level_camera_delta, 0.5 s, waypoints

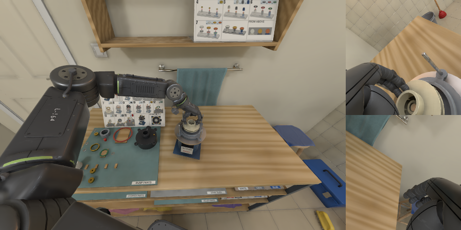R 478 227 146, 0 100 0, 31 0 95, 81, tips 13 -10 103, 18 89 104, 3 90 105, -11 90 102, -24 88 86. L 90 407 398, -2 100 1, -100 -2 -7, 43, tips 13 -11 105, 20 -67 106, 6 -67 105, -8 -34 55, -18 -32 49. Base. Head 18 42. Camera 611, 0 67 74, 100 0 0

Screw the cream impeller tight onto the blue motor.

R501501500 L501500498500379497501t500500500i500500500m500500500r500500501l500500500 B500500500
